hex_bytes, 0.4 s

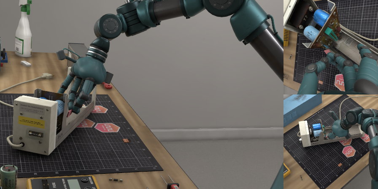R -140 433 1182, -27 88 -39, -42 26 87, 0, tips 0 -3 142, 35 78 145, 12 -3 143, -12 3 145, -35 78 145. Camera 521, 3 30 95, 99 -11 0

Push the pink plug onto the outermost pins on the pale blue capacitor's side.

81D80F7F089D7D8813FFF800800800800800800800800800800800800800800800
